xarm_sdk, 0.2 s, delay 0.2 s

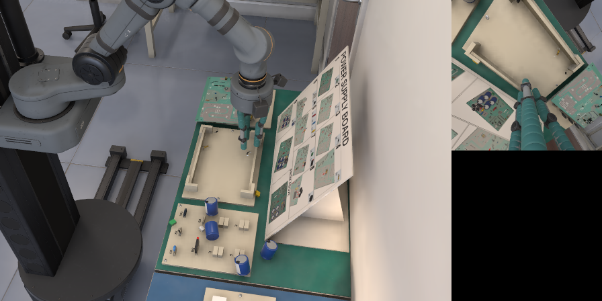R 580 31 855, 0 0 -100, -100 7 0, 25. Base. Camera 655 -861 1775, -10 67 -73, 99 15 0
arm.set_servo_cartesian([580.5, 31.2, 854.6, 179.9, 0.1, -94.3])
arm.set_gripper_position(167)
base.move(0.0, 0.0, 0.0)

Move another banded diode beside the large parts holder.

arm.set_servo_cartesian([577.8, 31.5, 854.6, 180.0, 0.1, -111.1])
base.move(0.0, -0.3, 0.0)
